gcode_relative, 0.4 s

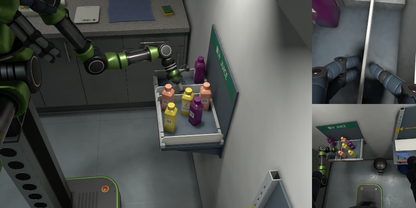R 218 -250 1704, 63 20 -75, 11 -98 -17, 126, tips 0 -75 146, 12 74 147, -12 74 147. L 641 304 966, 43 10 -90, 4 -99 -10, 15, tips 0 17 146, 12 -15 146, -12 -15 146. Base. Camera 400 -858 2090, 6 68 -73, 100 -9 0

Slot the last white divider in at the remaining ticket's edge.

T1 G91 G1 X0.4 Y0.1 Z0.0
T2 G91 G1 X0.8 Y0.3 Z14.2 A0.0 B0.0 C0.0 S15.2
T2 M100 (thumb) 0.0 -1.7 -0.2
T2 M100 (middle) 0.0 -1.1 0.0
